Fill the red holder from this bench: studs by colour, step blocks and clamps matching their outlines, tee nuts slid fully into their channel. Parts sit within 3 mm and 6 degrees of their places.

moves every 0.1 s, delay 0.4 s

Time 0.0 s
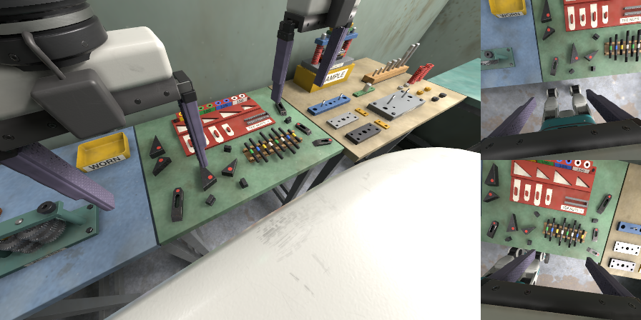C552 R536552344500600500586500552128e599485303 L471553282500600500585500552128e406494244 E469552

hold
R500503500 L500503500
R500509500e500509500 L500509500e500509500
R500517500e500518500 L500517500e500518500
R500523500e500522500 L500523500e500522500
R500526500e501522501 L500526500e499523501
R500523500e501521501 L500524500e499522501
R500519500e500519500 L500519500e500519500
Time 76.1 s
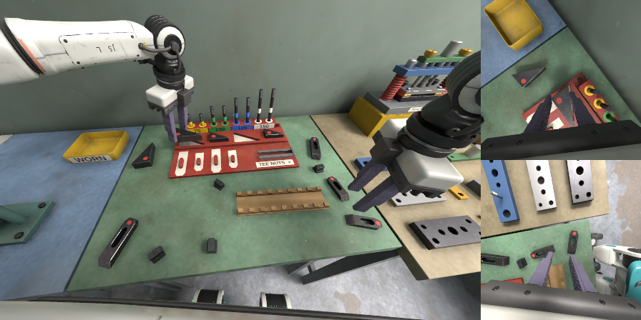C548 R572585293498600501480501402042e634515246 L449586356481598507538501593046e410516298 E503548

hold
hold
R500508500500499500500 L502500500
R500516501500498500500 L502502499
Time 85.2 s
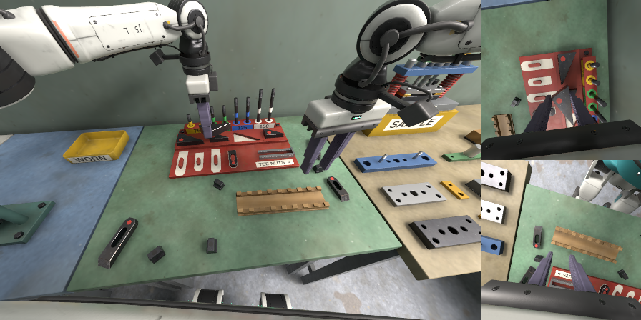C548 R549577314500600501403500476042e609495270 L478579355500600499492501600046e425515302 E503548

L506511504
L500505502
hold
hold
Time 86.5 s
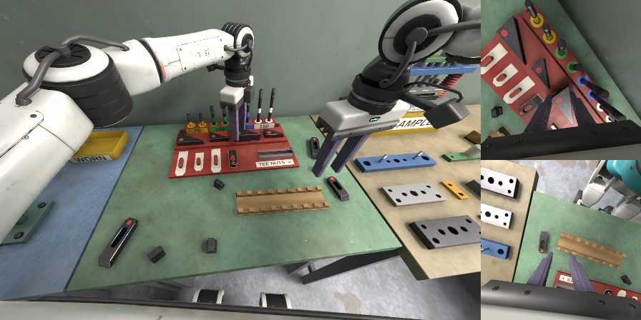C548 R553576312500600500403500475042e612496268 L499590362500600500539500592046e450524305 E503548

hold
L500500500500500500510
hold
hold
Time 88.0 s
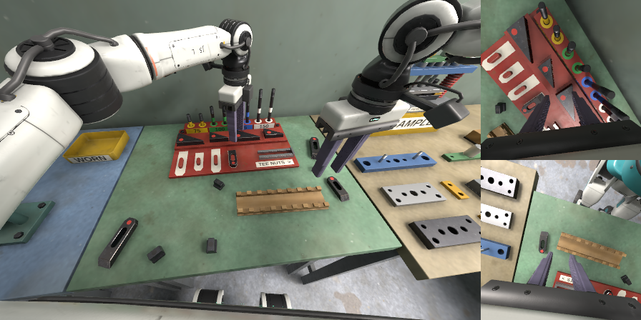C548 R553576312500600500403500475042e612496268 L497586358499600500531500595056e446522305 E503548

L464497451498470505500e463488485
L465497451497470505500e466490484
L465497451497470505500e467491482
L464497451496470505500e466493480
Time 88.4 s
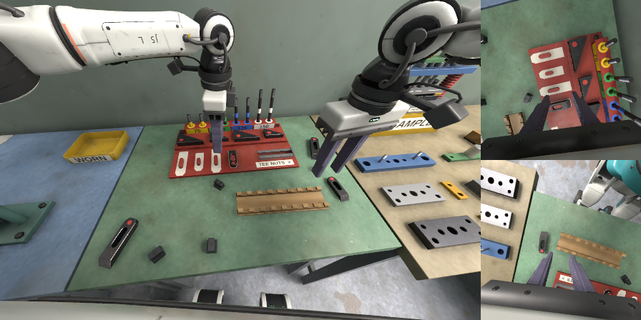C548 R553576312500600500403500475042e612496268 L481581336492600500486499599044e421511300 E503548

L464496451495470504500e465495477
L464496451495470504500
L465497453495471504500
L467497455495472503500
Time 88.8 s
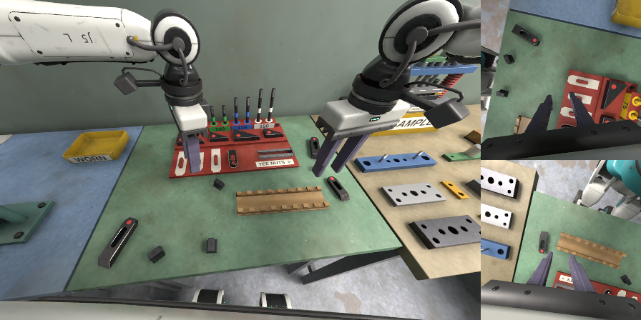C548 R553576312500600500403500475042e612496268 L467580318487599494449499586044e409507294 E503548

L473497462496477502500
L481498474496484502500
L490499486497491501500
L496500495
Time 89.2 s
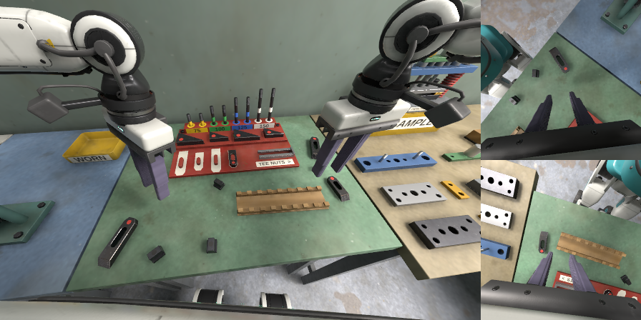C548 R553576312500600500403500475042e612496268 L450578294489597481414500551044e389507279 E503548

L499500499
hold
hold
B500500506
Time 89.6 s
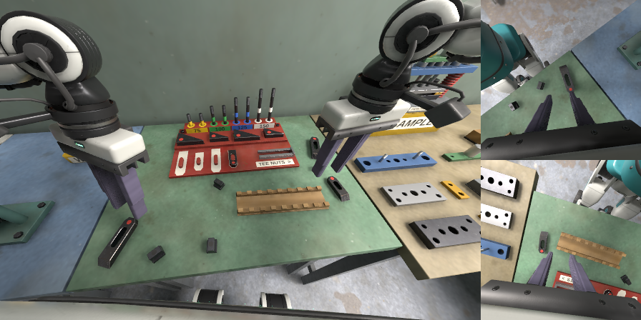C548 R553576312500600500403500475042e612496268 L445577287491597476407500537044e383509273 E503548

B500500520
B500500537
R499500501 L499500499 B500500548
B500500547
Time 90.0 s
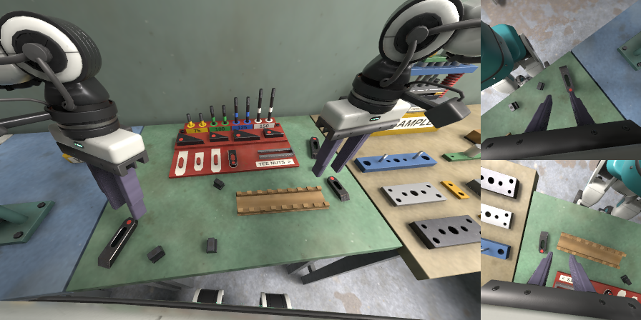C548 R553576312500600500403500475042e612496267 L445577287491597476407500537044e382509273 E503548

B500500535
B500500517
R501500499 L501500501
hold
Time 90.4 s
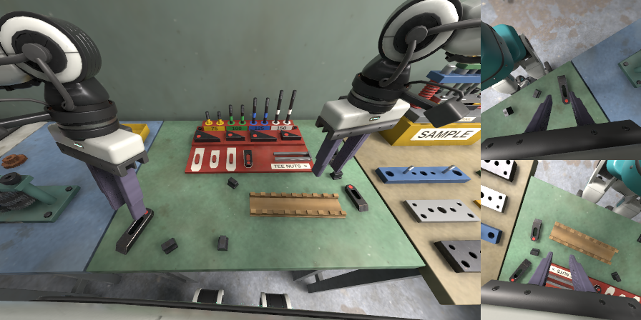C548 R553576312501600500403500475042e612496268 L445577286491597476407500537044e382509272 E503548

hold
hold
R508503497500501500500
R519507492500503500500
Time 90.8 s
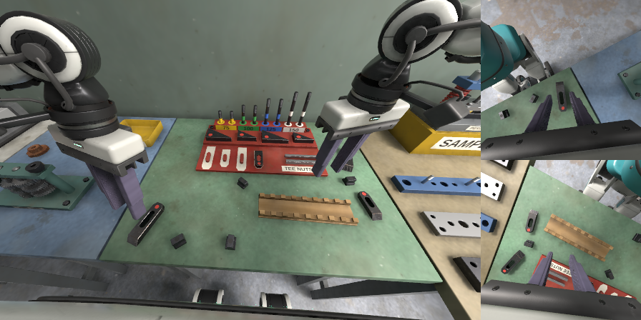C548 R553576312500600500403500475042e612496268 L445577287491597476407500537044e382509272 E503548

R534512486500505500500
R546516481500507500500e538531468
R551518479500508500500e541544463
R550518480500507500500e534543461
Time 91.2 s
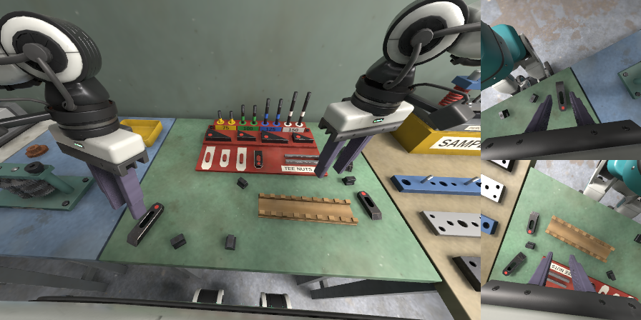C548 R557577310500600500403500476042e616497265 L445577287491597476407500537044e382509272 E503548

R538514485500505500500
R524509490499504499500
R512504495
hold
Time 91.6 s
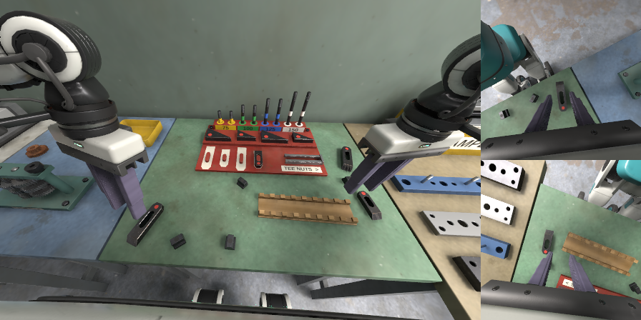C548 R575584303500600500401500486042e628509254 L445577287491597476407500537044e382509272 E503548

hold
hold
R500508501
R500516502e502510502
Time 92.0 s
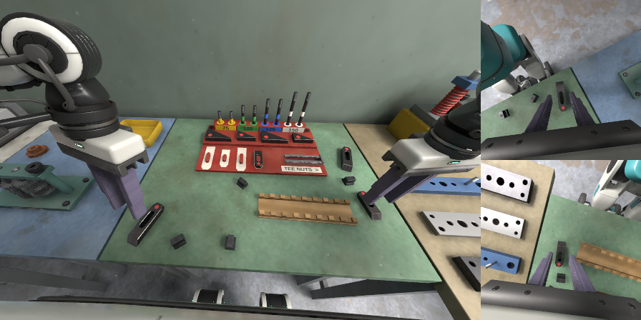C548 R584587299500600500400500491042e635519243 L445577287491597476407500537044e382509272 E503548

R500518501e502511502
R500516500e501506501
R500511500501500500500
R500507500
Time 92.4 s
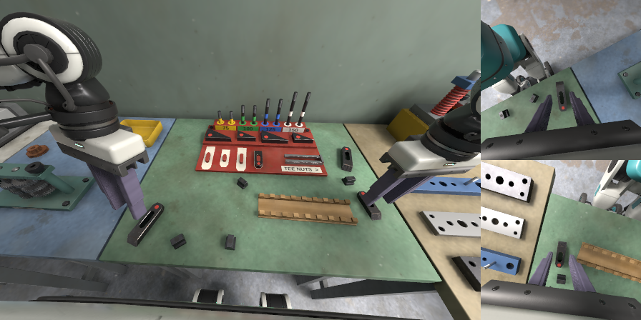C548 R585590299500600500400500491042e635519244 L445577287491597476407500537044e382509273 E503548

hold
R500501500
R500500500500500500460
R500500500500500500460
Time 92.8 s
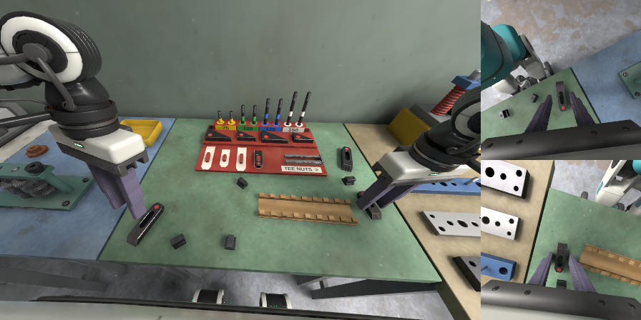C548 R584596299500600500400500491042e635522245 L445577287491597476407500537044e382509273 E503548

R500501500500500500460
R500501500500500500469
hold
hold
hold
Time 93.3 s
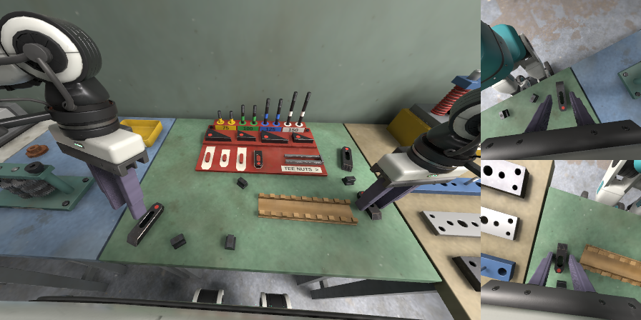C548 R584596299500600500400500491031e635522245 L445577287491597476407500537044e382509273 E503548

hold
R500492500 L500510500
R498481501500498500500 L500519500
R489468505500490500500 L500522500
R479461509500481500500 L500521501
R467468514500471500500e482472529 L500513501
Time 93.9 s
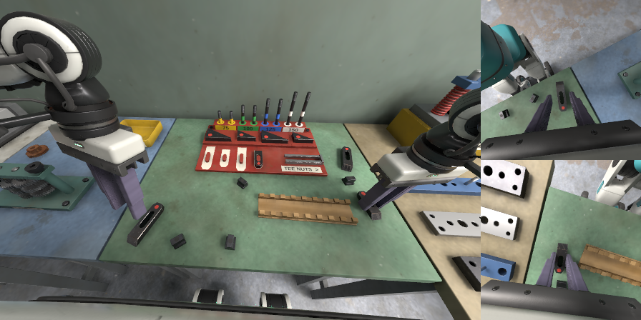C548 R584596299500600500400500491025e635522245 L445578287491597476407500537044e382509273 E503548

R458480518500463500500e476473537 L500504500
R455489520500459500500e472479540
R454496520500459501500e470486539
R454499520500459501500e469491538
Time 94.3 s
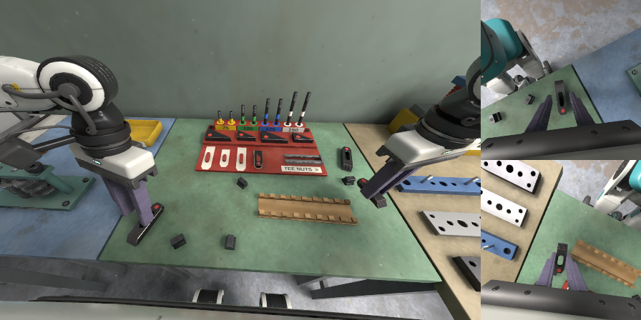C548 R576581303500600500407500464025e631514252 L445587287491597476407500537044e382513275 E503548

R454500520500458501500e467494536
R454500520500458501500
R454500520501459501500
R454500520501459501500
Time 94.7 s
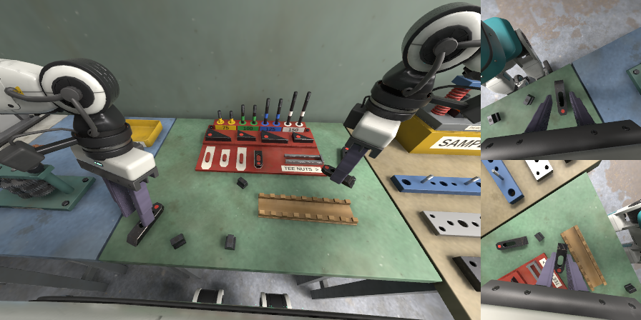C548 R558578311501600500440500420025e621507266 L445587287491597476407500537044e382513274 E503548

R454500520501459500500
R454500520501458500500
R455499520500458500500e457505521
R455499520500459501500e457505517
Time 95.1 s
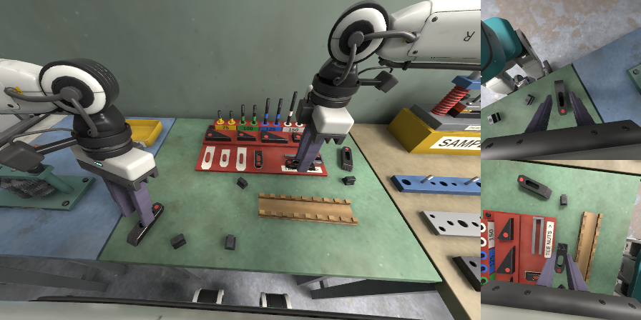C548 R535578320500600500507500400025e601506285 L445587287491597476407500537044e382513274 E503548

R454500520501459501500
R455503520501458500500
R456506520501459500500
R458513519501462501500
